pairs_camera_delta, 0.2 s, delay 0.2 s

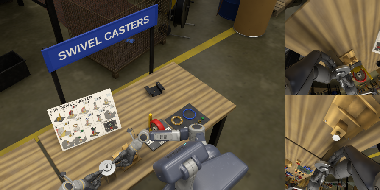R -165 394 1491, -81 43 -40, 2 69 72, 5, tips 15 37 124, 25 56 126, 6 58 125, -10 40 59, -21 39 53. L -236 436 1450, 72 -50 48, -1 -70 -71, 5, tips 15 -39 124, 24 -58 125, 7 -59 125, -10 -40 60, -21 -40 54. Base. Camera 1472, -1 -70 -72

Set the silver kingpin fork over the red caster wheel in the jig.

R: position x=+0 y=-10 z=-11 rotation rx=-0.2 ry=-0.2 rz=+0.2 grip=-5 thumb thumb_x=+3 thumb_y=+19 thumb_z=-7 index index_x=-4 index_y=-12 index_z=-5 middle middle_x=+0 middle_y=-10 middle_z=-4 ring ring_x=-1 ring_y=+1 ring_z=-2 little little_x=+0 little_y=+1 little_z=-2 | L: position x=+1 y=-11 z=-10 rotation rx=+0.1 ry=+0.1 rz=-0.1 grip=-5 thumb thumb_x=+3 thumb_y=-17 thumb_z=-7 index index_x=-2 index_y=+10 index_z=-4 middle middle_x=-2 middle_y=+12 middle_z=-5 ring ring_x=+0 ring_y=-1 ring_z=-3 little little_x=+0 little_y=+0 little_z=-2 | base forward=+0 left=+0 turn_left=+0.0
